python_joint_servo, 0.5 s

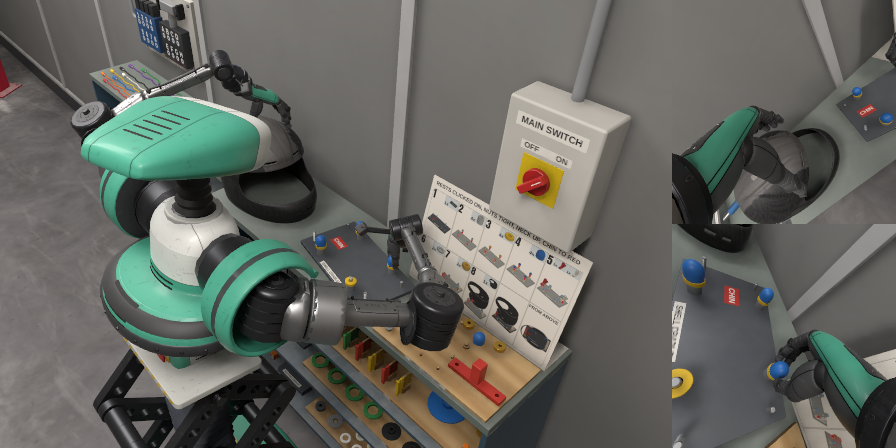R joints 81 36 -89 92 65 -45 17, 557 -30 61, 0 0 -100, 71 70 0, 21, tips 13 30 124, 26 67 126, 9 65 126, -10 43 56, -22 42 51. L joints 93 91 -65 115 89 -73 15, 465 379 311, -1 1 -100, -99 16 1, 96, tips 15 12 123, 21 -106 124, 4 -106 125, -13 -107 122, -28 -104 102. Torso joints 232. Base. Camera -300 -809 1095, 50 60 -62, 76 -65 0
right.servo_j([1.409, 0.628, -1.559, 1.603, 1.139, -0.790, 0.301])
right.gripper.move(0.021)
right.move_thumb(0.013, 0.030, 0.124)
right.move_index(0.026, 0.067, 0.126)
right.move_middle(0.009, 0.065, 0.126)
right.move_ring(-0.010, 0.043, 0.056)
right.move_little(-0.022, 0.042, 0.051)
left.servo_j([1.619, 1.592, -1.129, 2.002, 1.552, -1.273, 0.270])
left.gripper.move(0.096)
left.move_thumb(0.015, 0.012, 0.123)
left.move_index(0.021, -0.106, 0.124)
left.move_middle(0.004, -0.106, 0.125)
left.move_ring(-0.013, -0.107, 0.122)
left.move_little(-0.028, -0.104, 0.102)
torso.move(0.232)
base.move(0.000, 0.000, 0.000)

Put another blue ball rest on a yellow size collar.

right.servo_j([1.412, 0.629, -1.558, 1.605, 1.144, -0.792, 0.298])
right.gripper.move(0.038)
right.move_thumb(0.014, 0.020, 0.124)
right.move_index(0.024, 0.074, 0.126)
right.move_middle(0.007, 0.074, 0.125)
right.move_ring(-0.010, 0.041, 0.064)
right.move_little(-0.021, 0.039, 0.058)
